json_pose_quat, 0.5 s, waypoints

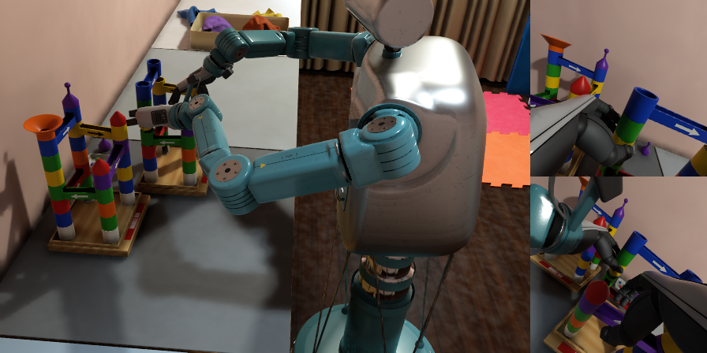R 577 -140 950, -2 15 -99, 99 11 0, 48, tips 15 15 124, 21 78 125, 4 79 125. L 680 -78 969, 49 -73 -48, -83 -56 0, 31, tips 15 -23 124, 22 -69 125, 4 -69 125. Base. Camera 173 1119 1663, 12 -81 -57, -98 -18 4
{"right": {"position": [0.577, -0.140, 0.950], "rotation": [0.057, -0.664, -0.744, -0.051], "gripper": 0.048, "thumb": [0.015, 0.015, 0.124], "index": [0.021, 0.078, 0.125], "middle": [0.004, 0.079, 0.125]}, "left": {"position": [0.680, -0.078, 0.969], "rotation": [0.240, 0.758, -0.406, 0.450], "gripper": 0.031, "thumb": [0.015, -0.023, 0.124], "index": [0.022, -0.069, 0.125], "middle": [0.004, -0.069, 0.125]}, "base": [0.000, 0.000, 0.000]}

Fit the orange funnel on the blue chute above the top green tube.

{"right": {"position": [0.572, -0.175, 1.013], "rotation": [0.060, -0.579, -0.778, -0.237], "gripper": 0.051, "thumb": [0.015, 0.014, 0.124], "index": [0.021, 0.080, 0.125], "middle": [0.004, 0.081, 0.125]}, "left": {"position": [0.679, -0.078, 0.974], "rotation": [0.238, 0.760, -0.403, 0.452], "gripper": 0.016, "thumb": [0.019, -0.056, 0.112], "index": [0.021, -0.047, 0.117], "middle": [0.004, -0.059, 0.122]}}
